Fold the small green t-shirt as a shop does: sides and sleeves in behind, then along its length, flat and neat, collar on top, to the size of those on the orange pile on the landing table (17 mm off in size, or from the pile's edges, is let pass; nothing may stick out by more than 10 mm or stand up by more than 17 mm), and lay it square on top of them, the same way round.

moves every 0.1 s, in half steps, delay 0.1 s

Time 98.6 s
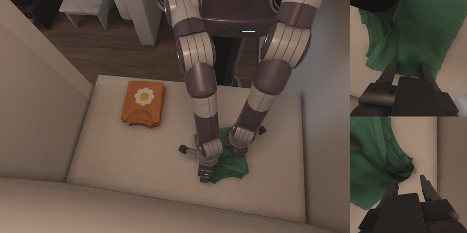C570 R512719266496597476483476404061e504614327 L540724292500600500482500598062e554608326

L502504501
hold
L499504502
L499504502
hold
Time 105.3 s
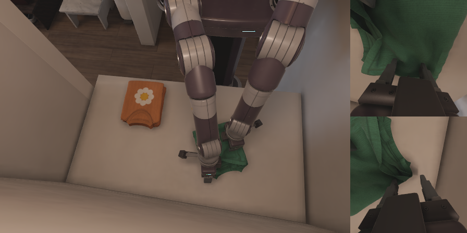C570 R514722266501597475503475403061e504617327 L538728300500600500482500598062e552609328

R507500495497490500500
R508500494498490499500
R509500492497490497500
R509500489496490499500
R509500489496488499500
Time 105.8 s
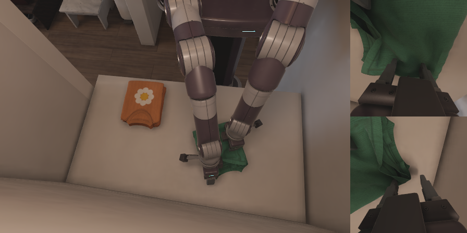C570 R516722264504596473512473405061e504617327 L538728300500600500482500598062e552609328

R512500489494488501500
R511498486493490499500
R511498483491492498500
R510500482491494498500
R508500481491494498500
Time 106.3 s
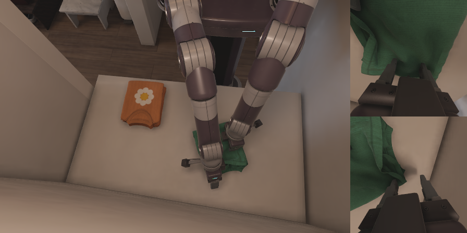C570 R519722260507595468521467408061e504620328 L538728300500600500482500598062e552609328

R507500482493496499500
R505500484494498498500
R506500487494500498500
R504500485494500498500
R505500488496500499500
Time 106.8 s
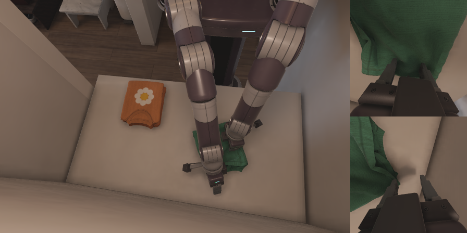C570 R521722255510592463523461411061e504623328 L538728300500600500482500598062e552609328

hold
R500502500
hold
hold
hold
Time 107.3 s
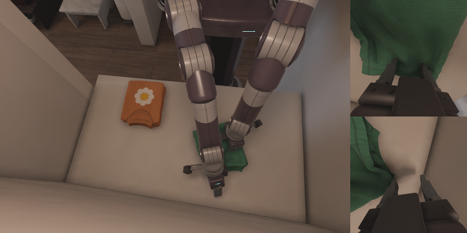C570 R521722253510592461523460411061e504625328 L538728300500600500482500598062e552609328

R496486505
R493470505498502499500
R491464508498506499500
R487468513502506501500
R479472519504508501500
